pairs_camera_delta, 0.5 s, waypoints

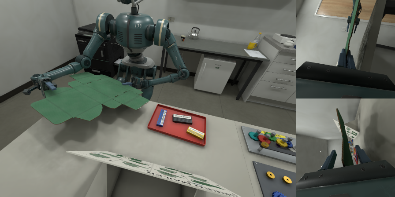R -482 -20 698, 78 41 -48, -15 85 50, 60. L -167 -93 941, -71 11 -70, -24 89 38, 3. Base. Camera 1387, 6 -77 -63

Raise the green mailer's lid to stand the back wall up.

R: position x=+0 y=+0 z=+0 rotation rx=+0.0 ry=+0.1 rz=+0.2 grip=-38 | L: position x=+0 y=+0 z=+0 rotation rx=-0.3 ry=-0.1 rz=+0.1 grip=-3 | base forward=+0 left=+0 turn_left=+0.0
